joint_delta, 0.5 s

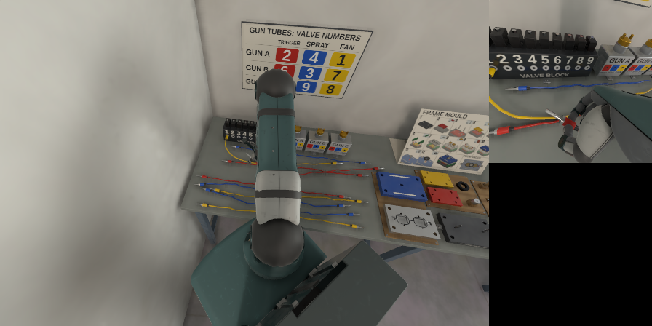R joints 38 60 112 -17 54, 477 -276 76, 32 36 -87, 15 -93 -33, 2, tips 18 34 106, 18 57 108, 6 45 63. Torso joints 832. Base. Head -37 55. Camera -2 130 953, 46 -34 -82, -60 -80 0

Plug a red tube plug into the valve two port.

R440527353719809498t501514492i503486492m500500500 B500500500
